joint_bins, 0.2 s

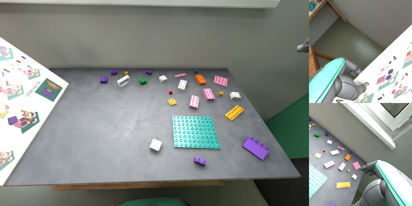R joints 72 125 -19 132 116 -68 26, 396 -339 307, 0 0 -100, 100 0 0, 96, tips 15 -12 123, 21 106 124, 4 106 125, -13 107 122, -28 104 102. L joints 152 82 -111 91 73 -106 80, 502 531 244, -2 -25 -97, -22 -94 25, 3, tips 15 -38 124, 24 -58 126, 6 -55 125, -10 -43 56, -22 -42 51. Torso joints 101. Base. Head -4 32. Camera 231 -7 417, 62 -6 -78, -7 -100 2

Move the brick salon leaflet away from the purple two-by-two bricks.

128 128 128 128 128 128 128 255 128 128 128 128 128 128 128 128 128 128 128 128 128 128 128 128 128 128 128 128 128 128 32 128 133 128 128 124 128 128 123 128 128 128 129 128 129 129 128 128 128 128 128 128
